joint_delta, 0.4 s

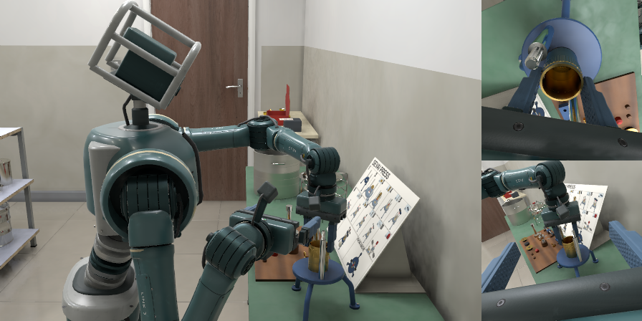R joints 2 21 57 139 -68 93 -22, 301 -279 324, 60 80 -7, 80 -61 -3, 110. L joints 95 2 -93 80 -84 88 -54, 442 -70 164, 0 0 -100, -74 67 0, 48. Torso joints 366. Base. Camera 88 -1098 655, 15 96 -26, 99 -15 0

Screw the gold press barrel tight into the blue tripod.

R500500500501500500501500 L489503512503486511001490 B500500500
